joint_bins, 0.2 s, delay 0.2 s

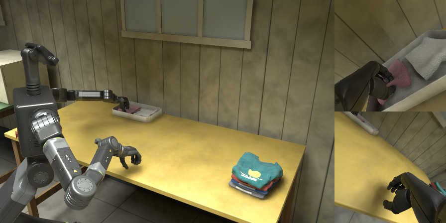R joints 19 63 -36 137 32 -58 38, 381 -192 48, 15 8 -98, 89 42 17, 30, tips 15 24 125, 21 69 126, 4 69 125, -12 70 121, -27 72 109. L joints 51 60 -54 79 21 -51 68, 607 518 36, 26 17 -95, -80 -52 -31, 13, tips 15 -34 124, 20 -60 126, 4 -63 126, -13 -61 122, -29 -64 110. Torso joints 265. Base. Camera -31 -1491 905, 40 83 -39, 90 -44 -2

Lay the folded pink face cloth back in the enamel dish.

128 128 128 128 128 128 128 79 128 128 128 128 128 128 128 128 128 128 128 128 128 128 128 130 129 128 129 133 125 124 67 128 127 128 128 130 129 128 130 129 128 128 128 128 127 127 128 128 128 128
